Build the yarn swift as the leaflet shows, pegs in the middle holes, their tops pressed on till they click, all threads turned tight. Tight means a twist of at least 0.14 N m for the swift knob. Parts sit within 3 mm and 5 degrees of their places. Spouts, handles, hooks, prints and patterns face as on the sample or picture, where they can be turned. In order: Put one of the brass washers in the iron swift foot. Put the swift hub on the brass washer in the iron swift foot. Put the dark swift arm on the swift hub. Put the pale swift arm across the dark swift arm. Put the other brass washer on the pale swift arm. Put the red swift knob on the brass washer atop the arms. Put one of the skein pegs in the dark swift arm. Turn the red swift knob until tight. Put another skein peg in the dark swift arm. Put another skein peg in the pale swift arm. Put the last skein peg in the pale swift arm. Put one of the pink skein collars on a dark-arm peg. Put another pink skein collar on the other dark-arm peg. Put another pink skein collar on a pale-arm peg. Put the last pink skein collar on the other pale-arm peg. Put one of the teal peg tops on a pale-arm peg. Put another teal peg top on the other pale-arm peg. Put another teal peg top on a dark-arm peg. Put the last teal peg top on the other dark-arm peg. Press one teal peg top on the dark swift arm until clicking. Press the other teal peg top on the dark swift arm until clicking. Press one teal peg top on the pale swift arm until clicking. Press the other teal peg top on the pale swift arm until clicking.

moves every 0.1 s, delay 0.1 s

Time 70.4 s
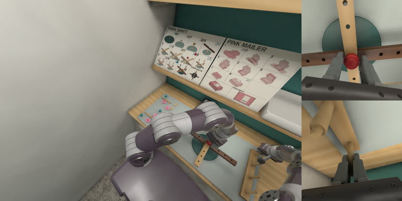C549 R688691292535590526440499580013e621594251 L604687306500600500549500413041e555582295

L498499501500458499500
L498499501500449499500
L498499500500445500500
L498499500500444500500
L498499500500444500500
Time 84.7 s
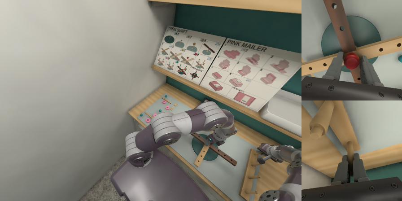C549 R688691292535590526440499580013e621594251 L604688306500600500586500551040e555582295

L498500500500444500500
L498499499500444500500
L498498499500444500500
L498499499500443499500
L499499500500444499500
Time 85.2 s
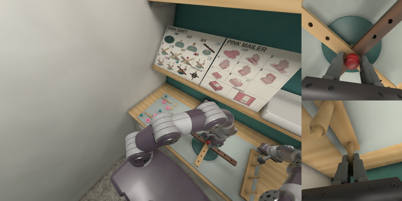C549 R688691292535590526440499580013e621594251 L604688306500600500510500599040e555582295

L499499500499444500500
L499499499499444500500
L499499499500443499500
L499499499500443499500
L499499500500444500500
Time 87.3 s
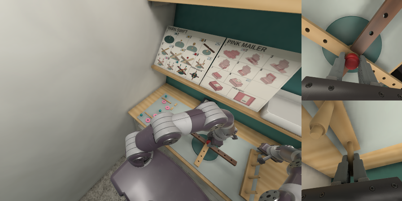C549 R688691292534590526440499580013e621594251 L604688306501600500467500405032e554582295

L477499506
L475499507
L476499506500500501500
L476499506
L476499506
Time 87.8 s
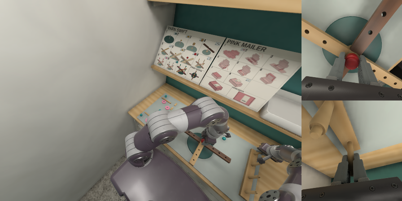C549 R688691292535590526440499580013e620594251 L595688309501600500468500405032e550578297

L476499506
L477498505
L477498506
L477498505
L479498505
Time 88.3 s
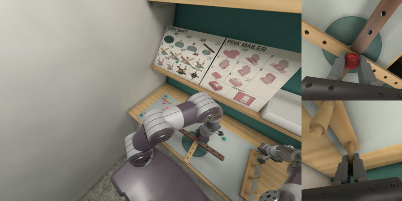C549 R688691292534590526440499580013e620594251 L585688312501600500468500405032e546574299

L483498504
L492499501
L499499499
hold
hold
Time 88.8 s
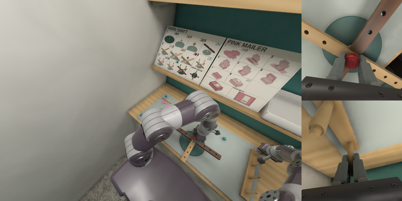C549 R688691292535590526440500580013e621594250 L582688313500600500468500405032e545573299

L500499499500514500500
L500499498500531500500
L500499498500545500500
L500499498500555500500
L500499498500559500500
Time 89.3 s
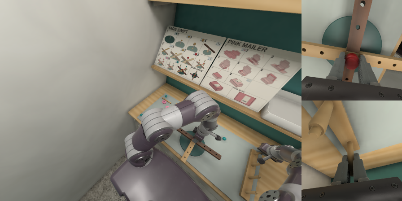C549 R689691292535590526440500580013e621594250 L582688312500600500420500440032e545573299

L500499498500560500500
L500499499500560500500
L500499499500561500500
L500499499501561500500
L500499499501560500500
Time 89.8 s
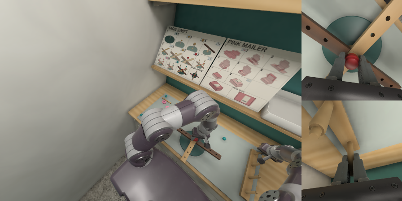C549 R689691292535590526440499580013e621594250 L582688313500600500410500543032e545573299

L500499499500560500500
L500499499500561500500
L500499499501561500500
L501499499501560500500
L501499499501560500500
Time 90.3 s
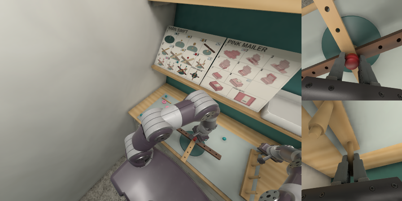C549 R689691291535590526440500580013e621594250 L582688313500600500496500600032e545573299

L501499499501561500500
L501499499501561500500
L501499499501560500500
L501499499500560500500
L501499499500561500500
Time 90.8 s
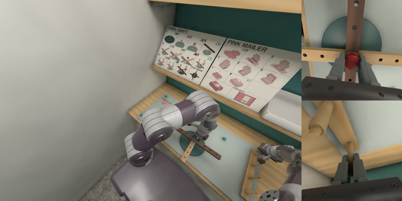C549 R689691292535590526440500580013e621594250 L582688313499600500580500560032e545573299

L501499499500562499500
L501499499500561499500
L501499500500561500500
L501499501500560499500
L502499500500552499500
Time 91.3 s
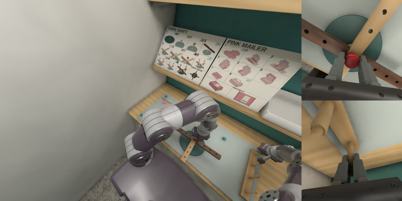C549 R689691292535590526440499580013e622595251 L582688313500600500585500448034e545573300

L501499499501541499500
L501499499500524499500
hold
L501499499500503500500
hold
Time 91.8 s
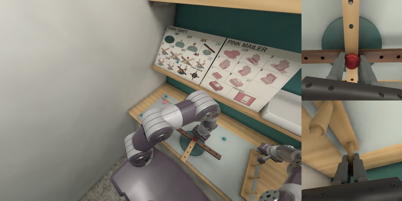C549 R689691292535590526440499580013e621594251 L582688313500600500561500421032e545573300

hold
L501499499500502499516
hold
hold
hold
R498497500 L498498500500500500500
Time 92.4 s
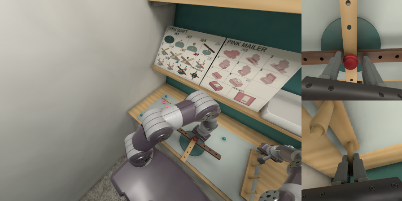C549 R688691292535590526440499580013e621594251 L583688313500600500560500420048e545573300

R498490500 L498491500
R497482501 L498484500500499500500
R491478503 L496482503500495500500
R481479507 L494485509500490501500
R467480514499499500500 L490489519499481501500
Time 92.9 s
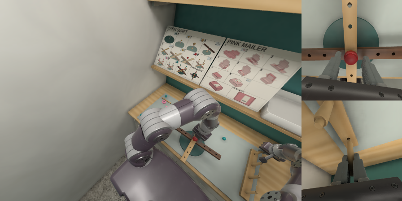C549 R687685292535590526441499580013e619590251 L582683313500600500562500421048e542570299

R455481519499498501500 L486494529498473501500
R449482521499497502500 L481497538497464501500
R446484522499497502500 L478498545497458502500
R445486522498498502500 L477500548497455501500
R444488521498498502500 L478502550497454501500
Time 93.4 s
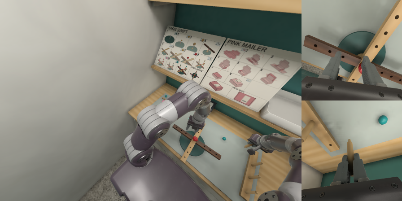C549 R666676302533590527438500578013e607576255 L575680329499600495593499464048e538569309

R444489521499497502500 L477503550497454500500
R443491521499497502500 L478504550498454500500
R443492520 L478505549498454499500
R443493519499498501500 L478506549497454498509
R443494518500497501500 L478507550497454497500
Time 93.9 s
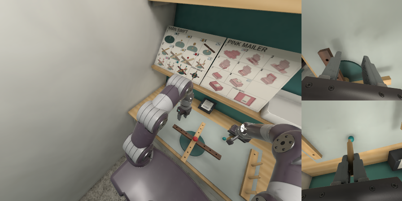C549 R637670313531592526435500576013e590567259 L564682355505599490589500546048e530573326

R442496518500497501500 L478508550498453497500
R442498517501498500500 L478510550499453496500
R442499516501498500500 L478511550499453496500
R442501514501497500500 L477511550500454495500
R443503513501497499500 L477512549501454495500
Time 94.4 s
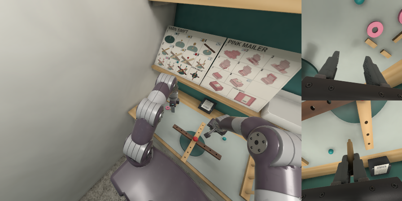C549 R608668323530591527432500573013e574565262 L553687382519598495523501597057e520582340

R442504512501497499500 L477512549502454495500
R442505511 L478511547502455496500
R444506510501498500500 L480508542503461497500
R448506508501497500500 L483506535503468497500
R460504506 L489503524503477498500
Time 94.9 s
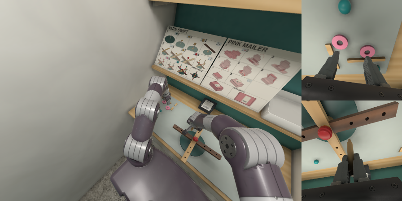C549 R579671330531590530429501570013e559569264 L542693407523596513446501584057e512592349

R472502504 L493501515502485499500
R486500501 L497499507502493500500
hold
hold
R500500499
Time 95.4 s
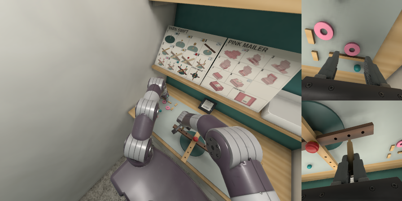C549 R566672332530590531428500569013e553570265 L538694415521595521428500569057e511595351

hold
hold
R501499498 L501499498
L502499497
hold
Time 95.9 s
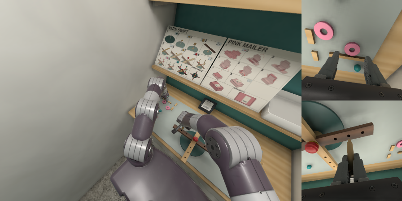C549 R566672332530590531428500569013e553571265 L538694415521595522428500569057e511595351

hold
hold
R498505497
R496509495
R496507496
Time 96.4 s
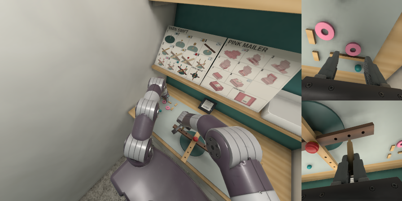C549 R566673332530590531428501569013e552571265 L538694414521595522428500569057e511595351

hold
hold
hold
hold
R502500499
R502502500
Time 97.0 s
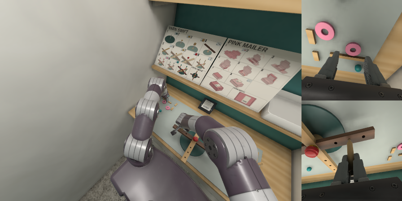C549 R565675332530590531428500569013e552572266 L538694414521595522428500569057e511595351

R502504500
R501505500
R501509499
R500512498
R500512498
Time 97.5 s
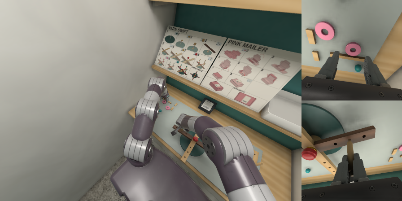C549 R566678332530590531427500569013e552574267 L538694414521595522428500569057e511595351

R500512497
R500510497
hold
hold
R501498498
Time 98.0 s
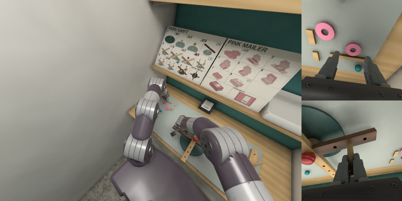C549 R566681332530590532427500569013e552577268 L538694415521595522428500569057e512595351

R501492498
R501492498 L500498499
R500495498500500500521
hold
hold
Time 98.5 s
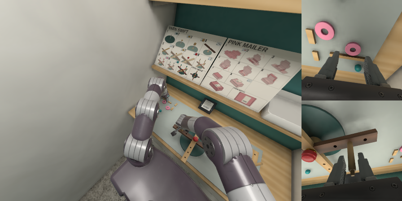C549 R566679332530590531427500569034e552575267 L538694415521595522428500569057e511595351

hold
R500498499
R500491499
R500482498
R500472497
R501466497
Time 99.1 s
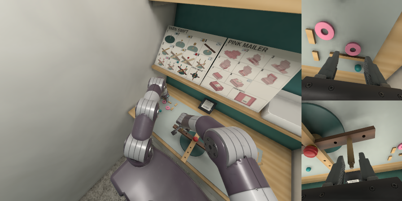C549 R566674332530590531427500569034e552573266 L538694414521595522428500569057e511595351

R506458493
R513454488499502501500
R524460479498503502500
R533471472496504503500
R540483467496505503500
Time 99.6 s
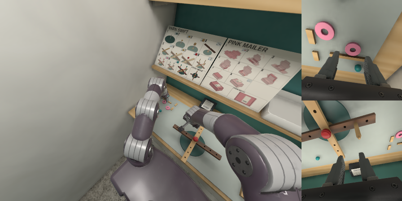C549 R573654326529591529429500571034e556559255 L538694415521595521428500569057e511595351

R543494464496505504500
R544503463496505504500
R544508464496505503500
R544511464496505503500
R543513464496505503500
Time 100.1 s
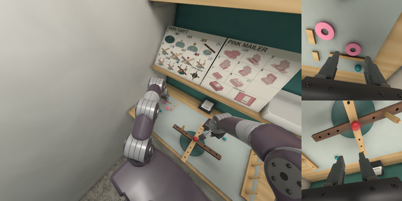C549 R594653308524595521435499576034e565553246 L538694415521595522428500569057e511595351

R542515464496505504500
R542516464496505504500
R542517464496505504500
R542518465496505504500
R542519465495505505500
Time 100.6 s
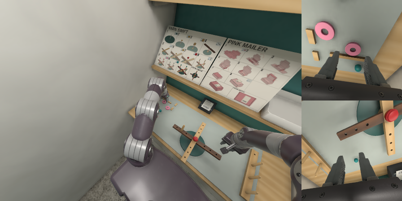C549 R616661290517598513442499581034e577554244 L538694415521595522428500569057e511595351

R541519464495505505500
R541518464496505505500
R541518465496505505500
R542518465496505505500
R541517465496505505500
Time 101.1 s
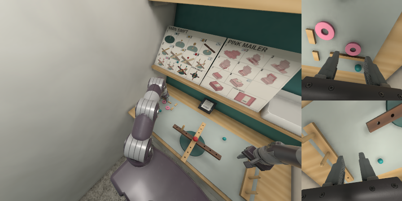C549 R637671273507600505449499586034e593561243 L538694415521595522428500569057e511595351

R540515466496505505500
R536513468497504504500
R528510475498503502500
R520506483
R510502490
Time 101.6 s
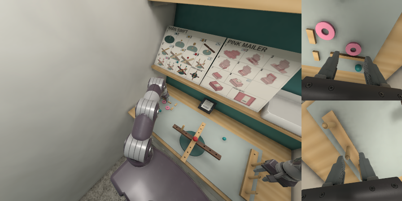C549 R654678259499600501455499589034e609570238 L538694415521595522428500569057e510595351

R503500496
hold
hold
R499506499
R499513499
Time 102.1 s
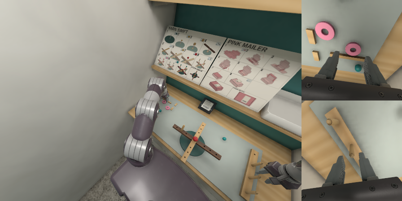C549 R656678257500600500455500589034e611571237 L538694415521595522428500569057e511595351

R499519499
R499522499
R499522499
R500519499
R500514499
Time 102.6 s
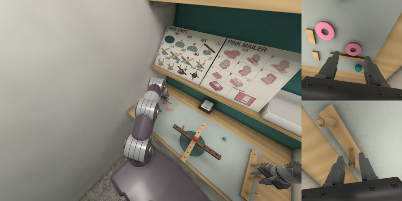C549 R656689257500600500455500589034e614578239 L538694415521595522428500569057e511595351

R499510499
hold
R499501499
hold
R500499499500500500466
R500499499
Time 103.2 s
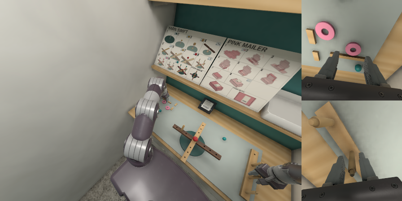C549 R656693257500600500455500589034e616581240 L538694415521595522428500569057e511595351

hold
hold
hold
hold
R499491499
R498482500500499500500
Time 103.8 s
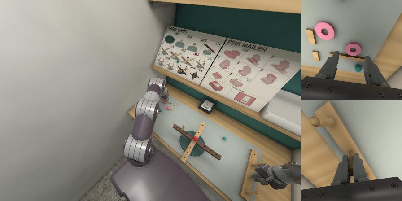C549 R656692257500600500455500589013e615580239 L538694415521595522428500569057e511595351

R493477504500497500500
R485477509500493500500
R474478518500490500500
R464480525500487500500
R458482529500486500500
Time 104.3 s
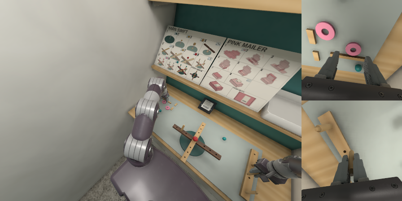C549 R648682263501600500445500584013e609572241 L538694415521595522428500569057e511595351

R456485530500486501500
R455488530500486501500
R454490530500485501500
R453491530501485501500
R453492530501485501500
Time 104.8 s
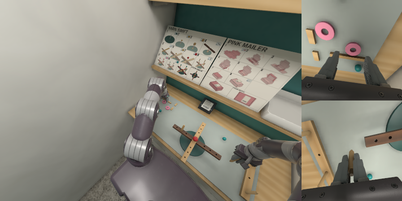C549 R625675279501600499425501566013e594564248 L538694415521595522428500569057e511595351

R456494529500486501500
R460495526500488501500
R470496519500491501500
R480497512501494501500
R490499506501497501500
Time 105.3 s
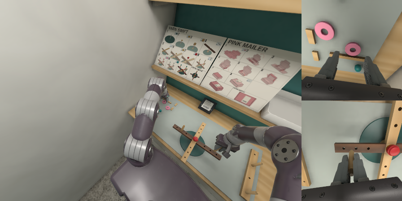C549 R605672293501600499413501549013e582561254 L538694415521595522428500569057e511595351

R497499501
hold
hold
R500504499
R500509500
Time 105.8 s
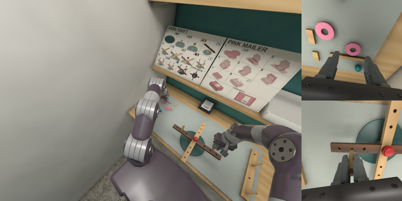C549 R604672293500600500412500548013e581561255 L538694415521595522428500569057e511595351

R500511500
R500510499
R500506499
R500501499
hold
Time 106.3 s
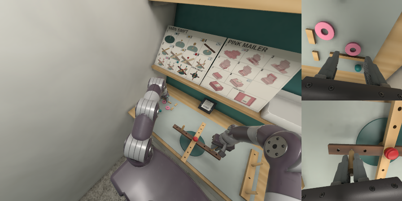C549 R604677294500600500412500548013e582564257 L538694415521595522428500569057e511595351

hold
R501502499
R501505500
R501509500
R500512499
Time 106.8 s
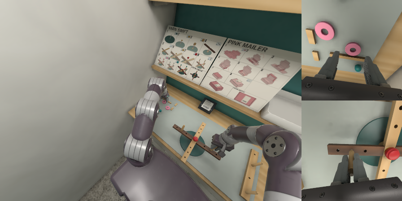C549 R605678294500600500412500548013e583565258 L538694415521595522428500569057e511595351

R500514498
R500514498
R499510498
R500506498
hold
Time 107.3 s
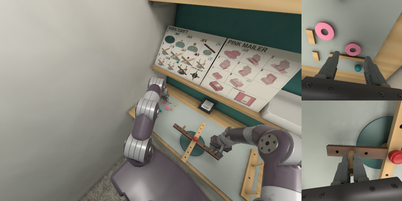C549 R605683294501600500412500548013e585568260 L538694415521595522428500569057e511595351

hold
R499498498
R499492498
R500493498
R500496498500499500521
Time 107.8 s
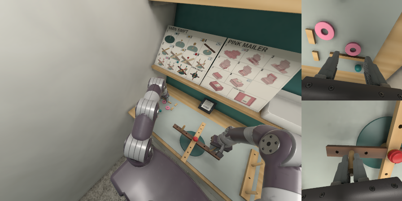C549 R605681294501600500412501548013e584567259 L538694415521595521428500569057e511595351

hold
R500499498500500500500
hold
R500498499
R499490499
R499481499
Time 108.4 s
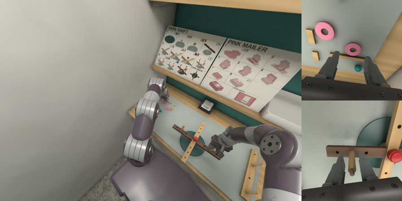C549 R605681294500600500412501547034e583567259 L538694415521595522428500569057e511595351

R500473500
R502467501
R508462502500503500500
R515460501500506500500
R526470494501509500500
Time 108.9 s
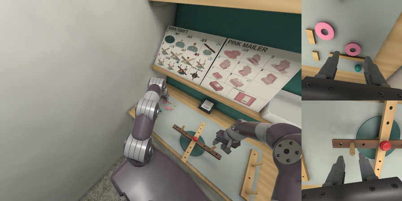C549 R607664295501600500413501550034e581559253 L538694415521595522428500569057e511595351

R536484486501510500500
R543499478501512500500
R545509474501512499500
R546516473501512498500
R546520473502513497500
